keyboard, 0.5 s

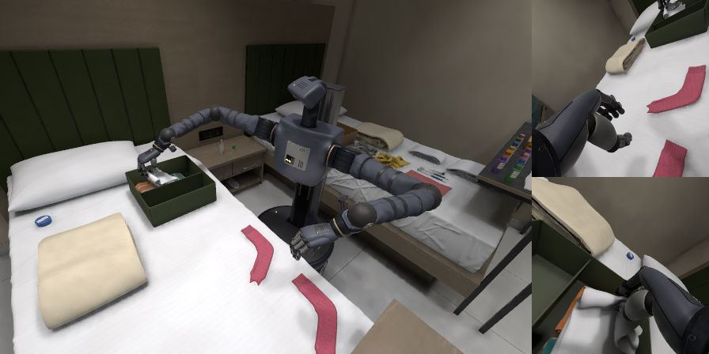R -538 727 1033, -14 98 -11, -75 -18 -64, 2, tips 11 37 124, 22 52 126, 5 55 127, -13 50 123, -27 48 110. L 168 637 531, -17 99 -1, 98 17 3, 38, tips 15 -20 124, 21 -73 125, 4 -73 125, -13 -74 122, -27 -76 109. Base. Camera 1437, 4 56 83, 100 -7 0

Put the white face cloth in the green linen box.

R> a8 f16 s6 k1 j1 x2
